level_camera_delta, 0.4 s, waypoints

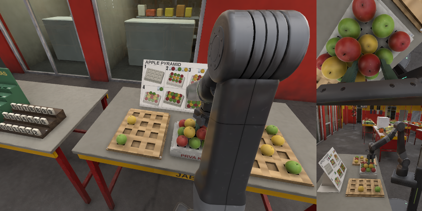R 211 527 499, 0 100 -1, 55 -1 -84, 55. Base. Camera 626, 0 59 81, 100 0 0

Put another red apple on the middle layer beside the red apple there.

R500500500500500500511 B500500500
